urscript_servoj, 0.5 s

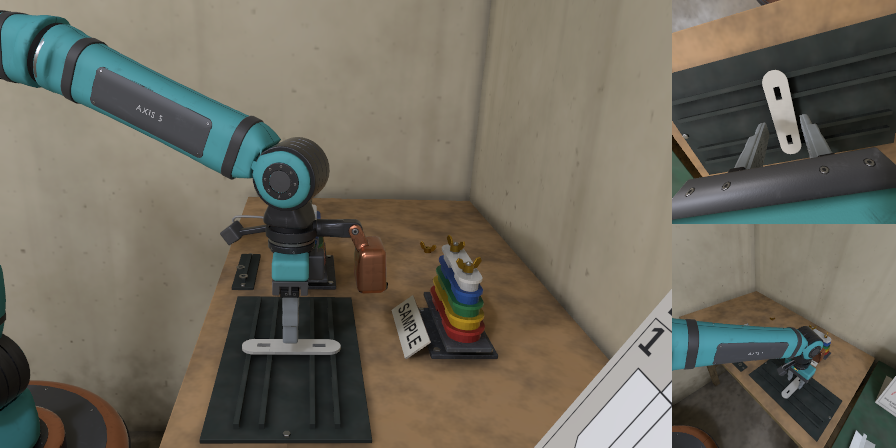R joints 6 2 109 0 69 -18, 657 -58 53, 0 0 -100, -21 98 0, 45. Camera 830 -779 465, -15 93 -33, 99 17 3
servoj([0.0970, 0.0374, 1.8990, 0.0008, 1.2018, -0.3064])
rq_move(152)

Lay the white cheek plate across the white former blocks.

servoj([0.0945, 0.0386, 1.9016, -0.0003, 1.1968, -0.3038])
